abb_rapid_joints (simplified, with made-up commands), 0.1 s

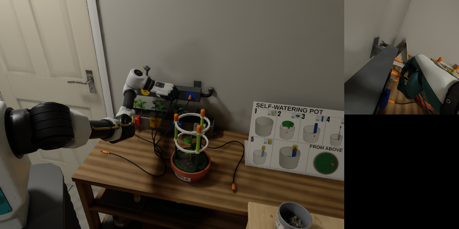R joints 41 34 55 -38 -98 101, 428 -682 225, -1 -48 -88, -57 -72 40, 0, tips 16 37 106, 19 53 108, 7 45 63, -10 43 56, -22 41 51. Torso joints 377. Base. Camera -561 -291 823, 79 -30 -54, -36 -93 0
MoveAbsJ [40.9,34.2,54.6,-37.7,-97.8,101.3], v10, fine, tool0;
g_MoveTo 0.0;
Set_thumb [15.7,36.9,105.6];
Set_index [19.0,52.5,107.8];
Set_middle [6.6,45.3,62.9];
Set_ring [-10.1,43.0,56.0];
Set_little [-21.8,41.4,51.0];
Set_torso [377.3];
Set_base [0.0,0.0,0.0];

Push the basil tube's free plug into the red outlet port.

MoveAbsJ [43.3,33.5,50.9,-38.8,-95.8,101.8], v150, fine, tool0;
Set_thumb [19.9,55.0,95.1];
Set_index [23.2,34.9,95.4];
Set_middle [6.6,45.4,62.8];
Set_ring [-10.2,43.1,55.7];
Set_little [-21.1,41.6,51.7];
Set_base [-0.1,0.1,0.0];
